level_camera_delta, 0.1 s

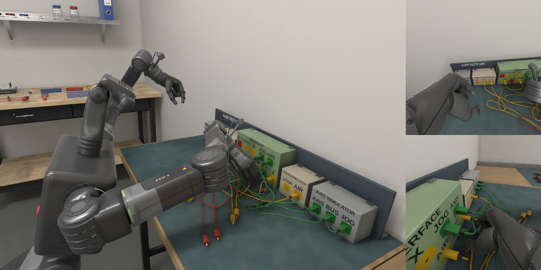R 211 490 887, 52 82 23, 40 0 -92, 9, tips 15 30 125, 15 64 126, 6 44 73, -10 41 65, -21 39 59. L -98 259 1102, 34 88 -33, -69 -1 -72, 14, tips 15 -26 125, 15 -67 125, 6 -43 74, -10 -40 66, -21 -39 60. Base. Camera 531, 1 35 94, 100 -2 0

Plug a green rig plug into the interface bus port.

R500500500500500500498t500503500i500497500m500500501r500499501l501500499 L500500500t500500500i500499500m500500500l500500499 B500500500
